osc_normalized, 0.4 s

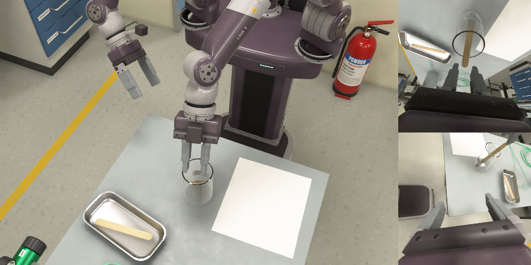R 392 -198 143, 30 64 -71, 92 2 40, 94. L 584 35 161, 47 12 -87, -22 97 2, 30. Camera 1015 242 893, -56 -26 -79, -40 91 -1

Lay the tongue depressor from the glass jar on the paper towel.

[0.000, 0.000, 0.000, 0.000, 0.000, 0.000, -1.00, 0.048, 0.011, -0.143, 0.002, 0.003, -0.014, 0.36]
